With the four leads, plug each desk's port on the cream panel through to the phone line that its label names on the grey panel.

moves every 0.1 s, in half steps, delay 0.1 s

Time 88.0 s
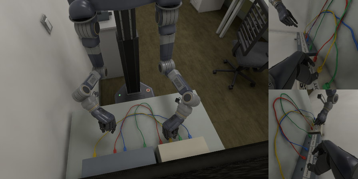C557 R459666296495576435599495487019t515523624i515571625m506543574r490540566l479539560e434663395 L543683290511575435598500517011t515472624i515435625m506456574r490460566l479461560e547658397

L501522494
L501516496
L500510498
L500504500
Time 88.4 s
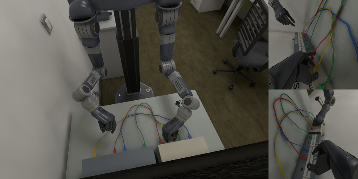C557 R459665296495576435599495487019t515523624i515571625m506543574r490540566l479539560e434663395 L543687288510575435599500516011t515472624i515435625m506456574r490460566l479461560e548658396

hold
hold
Lt500497500i500504500
Lt500496500
Li501505500
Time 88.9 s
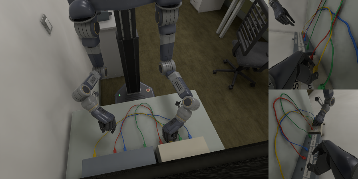C557 R459665296495576435599495487019t515523624i515571625m506543574r490540566l479539560e434663395 L543688288511575435599500516010t515471624i515435625m506456574r490460566l479461560e548658396

Lt500497500i501505500
Lt500497500i501505500
Lt500501501i500501500
L502500502t500495499i501507498m500500499r500500499l500500499
Lt501488496i502513495m500500497r500500497l500500497
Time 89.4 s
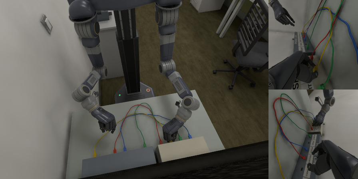C557 R459665296495576435599495487019t515523624i515571625m506543574r490540566l479539560e434663395 L543687288511575435599500516005t515468624i516440626m506456574r490460566l479461560e548658396

Lt502484494i503517493l501500497
Lm500500497r500500497
Lt502484495i503517494m500500497r500500497l501499497
Li502517494m500500497r500500497
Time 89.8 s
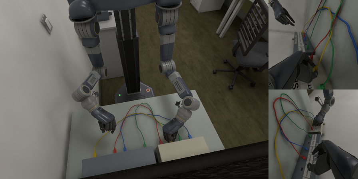C557 R459666296495576435599495487019t515523624i515571625m506543574r490540566l479539560e434663395 L543688288511575435599500516002t515466624i517442625m507456571r490460563l479461557e548658396

Lm500500497r500500497l500500498
L500500502t502481493i503521491m500500497r500500497l500500498
L503498496t504471487i506530485m500500497l500500498
L503500494t503469486i502532483m500500497r500499498l500499498
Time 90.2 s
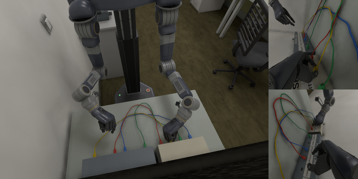C557 R459665296495576435599495487019t515523624i515571625m506543574r490540566l479539560e434663395 L543687288511575435599500517002t516466624i520442626m507456567r490460560l479460554e548658396

L505502493t501468485m500500497r500499498e496494485
L509498485m500499498l500499499
L510496479r499499499l500499499
L512496476
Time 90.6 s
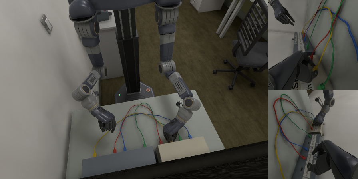C557 R459665297495576435599495488019t515523624i515571625m506543574r490540566l479539560e434663395 L543688287510576436599501516002t516465624i517442625m507456563r490459557l478459552e547657394

hold
Lt502470486i505532483r500499499
hold
hold
L508498487t502473488i505529485
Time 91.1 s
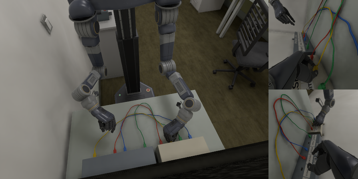C557 R458665297495576435599495488019t515523624i515571625m506543574r490540566l479539560e434663395 L544688287509577436599501515002t517465624i517442626m507455563r490458556l478458551e548656393

L505498493t501475489i504528486r500499500
L502500498t501476490i504526487
L500500502t502477491i504525489
L500498502i504524489
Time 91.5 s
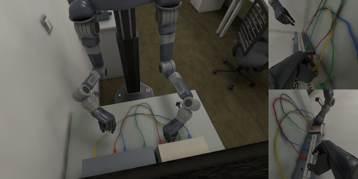C557 R459665296495576435599495487019t515523624i515571625m506543574r490540566l479539560e434663395 L543688287510576436599500516002t516466624i517442625m507455563r490457556l478458551e547657394

Lt503478491
Li504523490
L500498500t503478492
Lt502484494i503517493
Lt501494498i501506498
Lt500501500i500499500
Lt500502500i500498500
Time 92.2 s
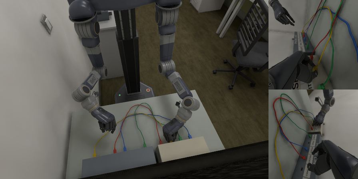C557 R459665296495576435599495487019t515523624i515571625m506543574r490540566l479539560e434663395 L543688287511576435599500516003t515466624i516442625m507455563r490457556l478458551e547657395

Lt500503500i499497500
Lt500504500i499496500
Li499495500m500502503r500502503l501502502
Li500497500m500503505r500501503l501502505
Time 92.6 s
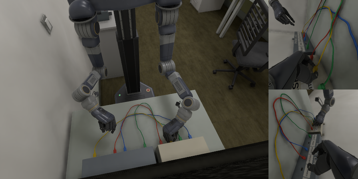C557 R459665296495576435599495487019t515523624i515571625m506543574r490540566l479539560e434663395 L543688287511575435599500517009t515470624i515438626m507455563r490457556l478458551e547657395

Lt500503501i500496500m500501507r500502506l500501504
L499492506500496500500t500506501i500494500m500500504r500501505l500501503
L498482512500492500500m500500503r500500504l500500502
L495470519500488500500m500500502r500500502
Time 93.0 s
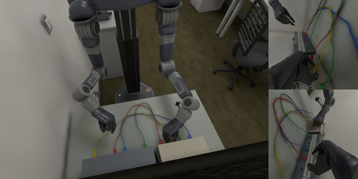C557 R459665296495576435599495487019t515523624i515571625m506543574r490540566l479539560e434663395 L543687287511575435599500517013t515473624i515433626m507458569r490459561l478460555e547658395

L493460527500484500500m500500502r500500502l500500502
L492454537500476500500m500500502l501501502
L488452545500472500500r500500502l500500502
L487452553500468500500m500499502l500500501
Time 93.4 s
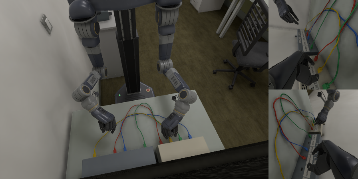C557 R459665296495576435599495487019t515523624i515571625m506543574r490540566l479539560e434663395 L542679293520575437595500530019t515477625i515429626m507458572r490459565l478461558e545660402

L488456557500466500500
L489462553500468500500
L490470545500472500500
L492478533500480500500
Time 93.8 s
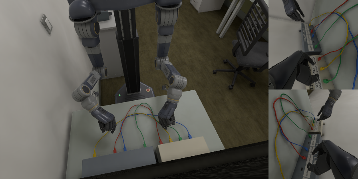C557 R459665296495576435599495487019t515523624i515571625m506543574r490540566l479539560e434663395 L541671304533575443587500550020t515477625i515429626m507457574r490459566l478461559e542663413

L494486521500488502500
L498494512
L499498504500498500500
hold
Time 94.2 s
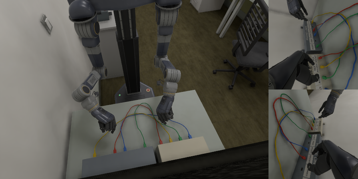C557 R459665296495576435599495487019t515523624i515571625m506543574r490540566l479539560e434663395 L539666310539576448579501561020t515477625i515429626m507457574r490459566l478461559e541664417

hold
L502498502
hold
hold
hold
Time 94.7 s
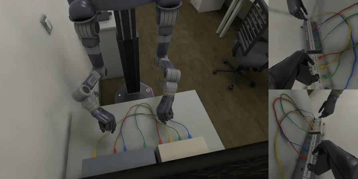C557 R459665296495576435599495487019t515523624i515571625m506543574r490540566l479539560e434663395 L539666310540575448579501561020t515477625i515429626m507457574r490459566l478461559e541664417

hold
hold
hold
hold
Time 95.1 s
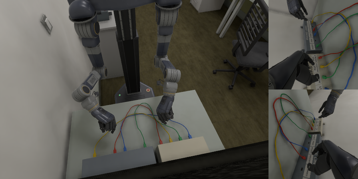C557 R459665296495576435599495487019t515523624i515571625m506543574r490540566l479539560e434663395 L540666310540575448579501561020t515477625i515429626m507457574r490459566l478461559e541664417

hold
hold
hold
hold
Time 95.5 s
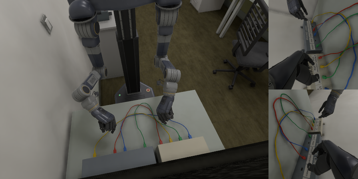C557 R459665296495576435599495487019t515523624i515571625m506543574r490540566l479539560e434663395 L540666310540575448579501561020t515477625i515429626m507457574r490459566l478461559e541664417

done
